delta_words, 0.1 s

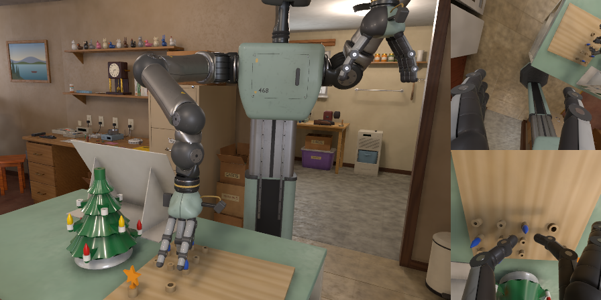R -87 391 707, -2 100 -4, -20 -4 -98, 27, tips 0 -23 145, 23 102 129, 0 21 147, -23 103 129. L 353 -31 764, 0 100 0, -100 0 9, 126, tips 0 76 145, 23 -74 147, 0 -74 147, -23 -74 147. Base. Camera 471, 0 20 98, 100 -2 0

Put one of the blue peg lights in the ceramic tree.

R down 3 close 1t500500500i500500500m500500500r500500500 L right 0 tipaway 0 B500500500
